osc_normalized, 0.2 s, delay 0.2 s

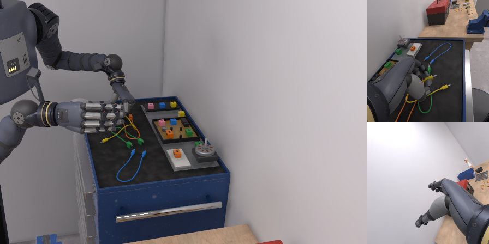R 541 -210 378, 76 65 -4, 63 -72 28, 96, tips 15 -12 123, 21 106 124, 4 106 125, -13 107 122, -28 104 102. L 338 263 90, -14 -38 -91, -94 35 0, 0, tips 18 -35 107, 19 -55 109, 6 -45 63, -10 -42 56, -22 -42 51. Base. Camera 959 -1114 841, -23 87 -45, 96 28 6

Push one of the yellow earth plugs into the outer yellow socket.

[0.000, 0.000, 0.000, 0.000, 0.000, 0.000, -1.00, 0.000, 0.000, 0.000, 0.000, 0.000, 0.000, 0.000, 0.000, 0.000, 0.000, 0.000, 0.000, 0.000, 0.000, 0.000, -0.001, 0.219, 0.199, 0.139, -0.053, -0.008, 1.00, 0.000, 0.000, 0.000, 0.000, 0.000, 0.000, 0.000, 0.000, 0.000, 0.000, 0.000, 0.000, 0.000, 0.000, 0.000, 0.000, 0.000, 0.000]
